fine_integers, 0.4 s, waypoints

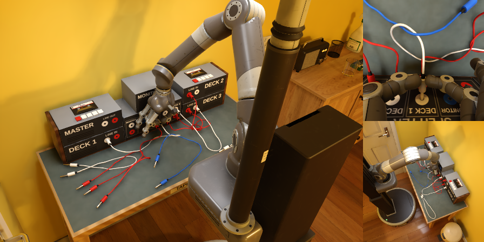R 590 7 82, 7 5 -100, 0 100 5, 5, tips 0 -16 157, 30 95 176, 0 12 160, -30 95 176. Camera -363 570 996, 63 -45 -63, -55 -83 4
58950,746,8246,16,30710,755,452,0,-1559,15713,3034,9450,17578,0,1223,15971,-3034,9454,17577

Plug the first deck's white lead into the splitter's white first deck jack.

59769,782,8334,-359,30488,767,0,0,114,14617,3034,9459,17570,0,-1525,14049,-3034,9464,17568
